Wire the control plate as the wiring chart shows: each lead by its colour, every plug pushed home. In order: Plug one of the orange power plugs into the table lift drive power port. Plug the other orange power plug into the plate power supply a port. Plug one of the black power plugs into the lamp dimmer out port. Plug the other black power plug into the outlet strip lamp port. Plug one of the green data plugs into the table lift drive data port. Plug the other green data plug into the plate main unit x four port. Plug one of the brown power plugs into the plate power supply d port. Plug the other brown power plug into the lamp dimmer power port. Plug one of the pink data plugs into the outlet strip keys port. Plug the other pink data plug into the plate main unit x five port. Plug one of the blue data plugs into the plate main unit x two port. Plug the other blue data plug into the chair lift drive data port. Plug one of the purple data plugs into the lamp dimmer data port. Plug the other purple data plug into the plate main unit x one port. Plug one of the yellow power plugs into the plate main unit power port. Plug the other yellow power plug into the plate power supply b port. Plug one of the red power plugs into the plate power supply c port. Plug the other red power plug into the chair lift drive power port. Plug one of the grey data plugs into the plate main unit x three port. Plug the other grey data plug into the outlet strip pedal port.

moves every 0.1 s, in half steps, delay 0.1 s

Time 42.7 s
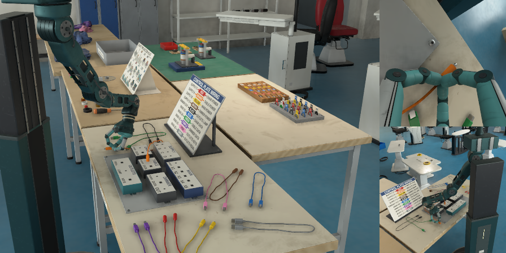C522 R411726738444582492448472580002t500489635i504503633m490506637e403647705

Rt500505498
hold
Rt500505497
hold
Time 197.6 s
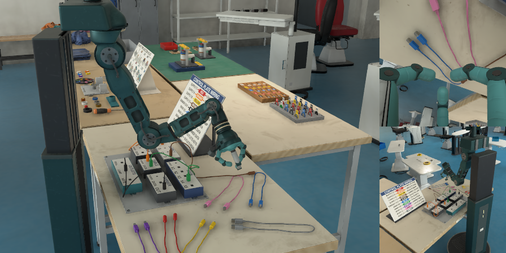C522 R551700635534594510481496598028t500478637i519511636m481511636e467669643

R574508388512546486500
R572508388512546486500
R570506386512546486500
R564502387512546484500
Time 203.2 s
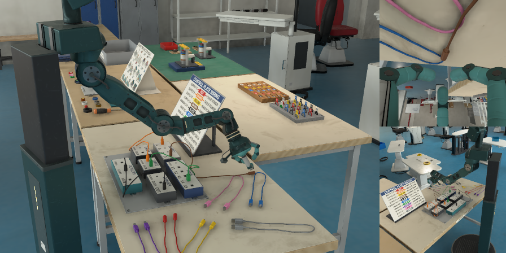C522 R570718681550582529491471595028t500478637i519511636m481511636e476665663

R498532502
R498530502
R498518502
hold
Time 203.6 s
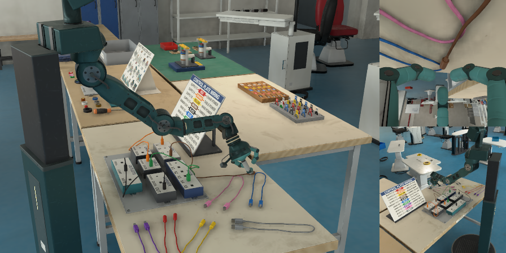C522 R570724681550582529491471595028t500478637i519511636m481511636e476665664

hold
hold
R496514502501520496500
R495528507503538492500
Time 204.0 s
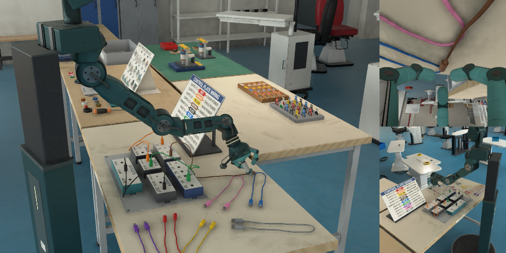C522 R570725682550582529492471595028t500478637i519511636m481511636e476665664

R497530506503532494500
R501520504
R500518498
R500516498t500503500i498499500m502499500
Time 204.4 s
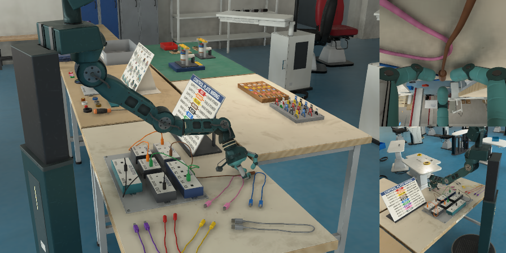C522 R569730683558579520508470595028t500478637i519511636m481511636e477663667

R500512498t500505500i496498500m504498500
R498512500500500500500t500505500
Rt500504500i496498500m504498500
Rt500504500i496498500m504498500
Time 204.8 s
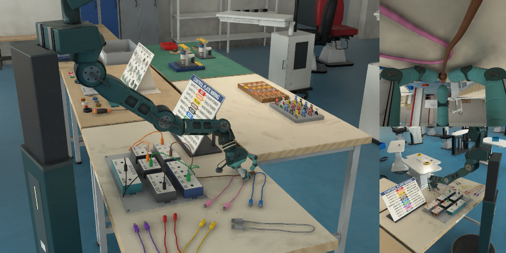C522 R569731683558579521508469595020t500483636i516509636m484509636e477662667

Rt500504500m504498500
Rt500504500i497498501m504497500
Rt500504500i497498501m504497500
Rt500504500i497498501m504497500
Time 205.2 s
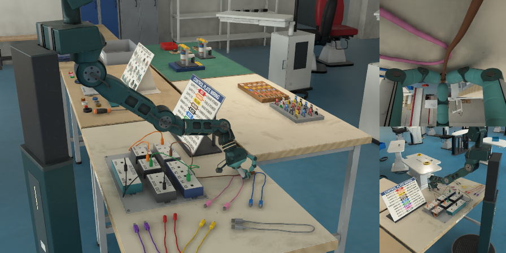C522 R569731683558579521508469595010t500488636i512507636m488507637e477662667

Rt500499500i496498501m501500500
Rt500501498i497498497m503498497
Rt500502498i496498496m504498497
hold
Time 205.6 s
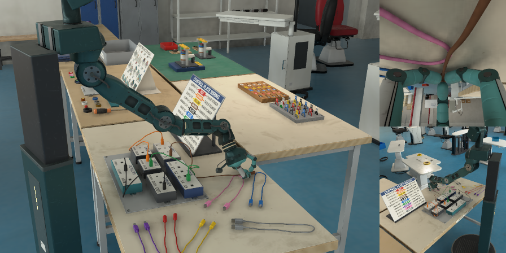C522 R569731683558579521508469595007t500488636i511506637m490506636e477662667

Rt500503498
R500510498t500504497i496497497
Ri495497496m502499499
R500512498t500505496i494496496m503498499
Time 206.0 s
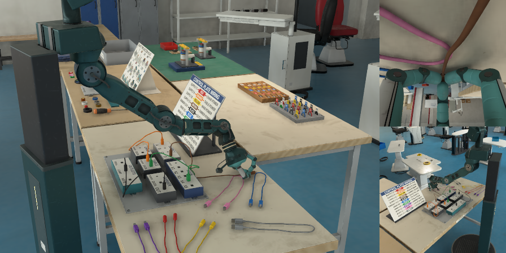C522 R569731683558579521508469595006t500489636i511506636m492505634e477662667

R500514498
R499516496t500506495i493496495m503498499
Rt500507496i493495495m503498500
Ri492495494m505497497
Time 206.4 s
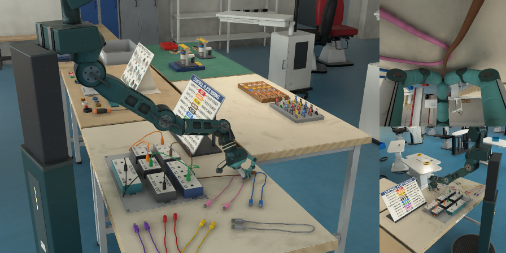C522 R569732683558579521508468595003t500489636i510506635m494503632e478662667

hold
R499514496i492495494
R499508496
R499500496
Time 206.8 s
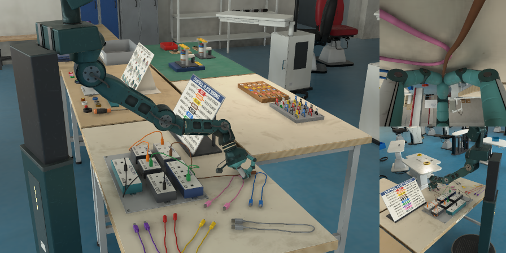C522 R569732683558579521508468595002t500490636i510506635m495503632e478661667

R499486496
R500470498
R498458500t500505497i494497496m502499499
R498460500
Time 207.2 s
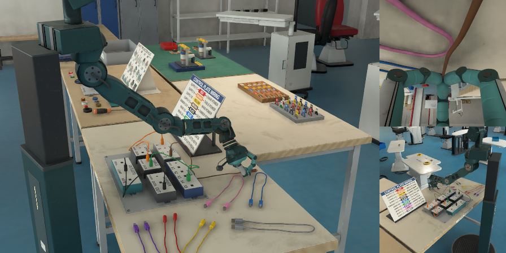C522 R569728682558579521508469595002t500490636i510506635m495503633e476664667

R498476500
Rm503498499
R502500500
hold
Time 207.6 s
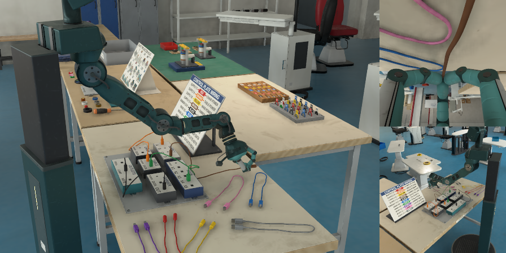C522 R569723682558579520508469595002t500490636i510506636m495503633e475665666

R500498500
hold
R500496500
R500486500e500486500
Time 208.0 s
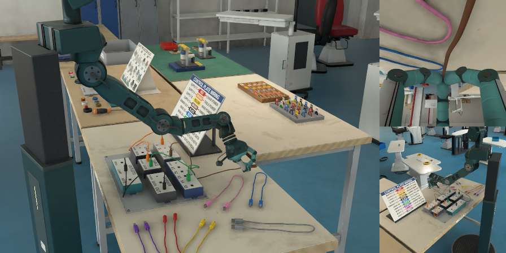C522 R569723682558579521508469595002t500490636i510506636m495503633e475665666

R500472500e500470500
R500460500e500458500
R498450500e500458500
R498446500e500458500
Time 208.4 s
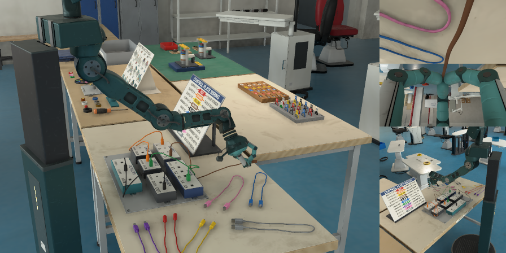C522 R569717682558579521508469595002t500490636i510506636m495503633e475660666

R500452500e500456500
R500456500e500456500
R500456500e500456500
R500456500e500456500
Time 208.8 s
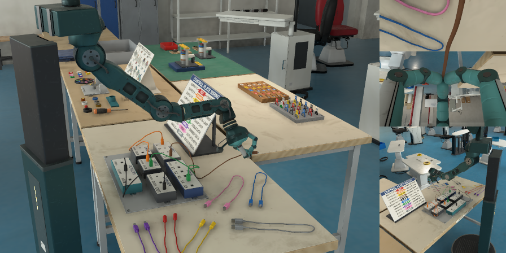C522 R569706682558579521508469595002t500490636i510506636m495503633e475651666

R500456500e500456500
R500458500e500456500
R500458500e500456500
R500458500e500456500
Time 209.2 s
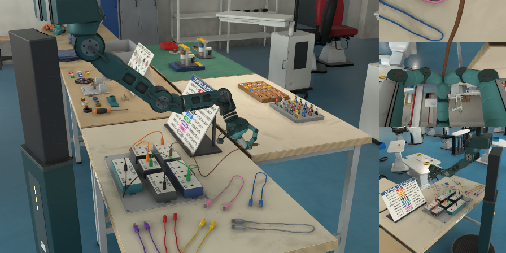C522 R569697682558579521508469595002t500490636i510506636m495503633e475642666

R500458500e500456500
R500464500e502456500
R500476500e502462500
hold
